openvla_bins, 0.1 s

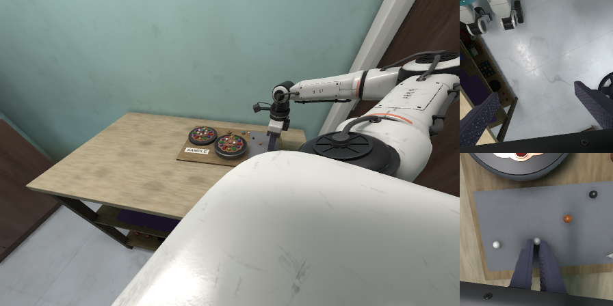R 181 -12 685, 0 73 68, 37 -64 68, 11. L -453 146 -114, 0 73 68, -49 60 -64, 128. Base. Head -61 43. Camera 484, 0 -73 -68

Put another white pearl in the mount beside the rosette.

128 126 126 128 128 128 15 128 128 128 128 128 128 255 128 128 128 128 128
